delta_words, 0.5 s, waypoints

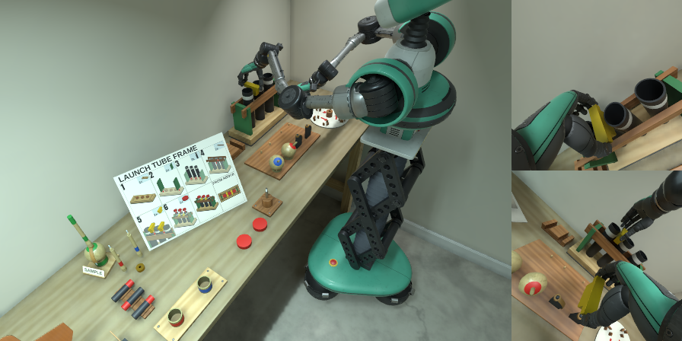R 141 854 1256, 0 100 1, -87 -1 49, 77, tips 15 1 125, 21 94 126, 3 94 125, -13 89 121, -28 91 108. L -64 808 1393, -3 100 -3, 79 1 -61, 78, tips 15 -4 125, 21 -97 126, 4 -96 125, -12 -92 122, -27 -91 108. Base. Camera 1057, -5 70 71, 100 6 0

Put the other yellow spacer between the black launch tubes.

R right 0 close 15t500514501i500492501m500494500r500500500l500500500 L down 22 close 15t499487500i500503500m500509500r500499500l500499499 B500500500
